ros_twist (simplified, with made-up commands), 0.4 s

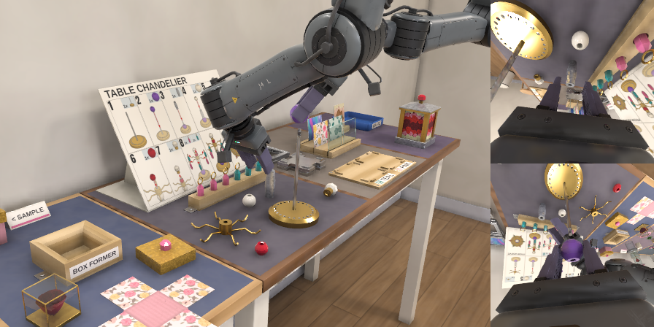R 297 6 247, 50 28 -82, -49 87 0, 41. L 406 -6 98, -2 -57 -82, 100 -3 0, 42. Base. Camera -203 854 483, 57 -75 -34, -79 -61 3

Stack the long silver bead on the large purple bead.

right_twist: {linear: {x: -0.001, y: 0.000, z: -0.006}, angular: {x: 0.00, y: 0.00, z: 0.00}}
right_gripper: {position: 0.031}
left_twist: {linear: {x: -0.002, y: -0.010, z: -0.016}, angular: {x: 0.00, y: 0.00, z: 0.00}}
left_gripper: {position: 0.042}
cmd_vel: {linear: {x: 0.000, y: 0.000}, angular: {z: 0.000}}
